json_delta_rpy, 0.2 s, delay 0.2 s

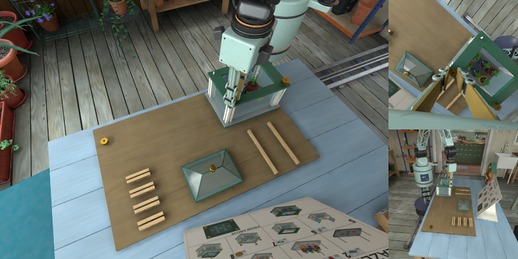R 704 209 177, 0 0 -100, -99 -11 0, 24. Base. Camera 1099 393 680, -37 -34 -86, -66 75 -1

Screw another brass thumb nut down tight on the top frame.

{"arm": {"position": {"x": -0.7, "y": -0.7, "z": -0.1}, "rotation": {"roll": 0.0, "pitch": 0.0, "yaw": -17.8}, "grip": 0.11}}
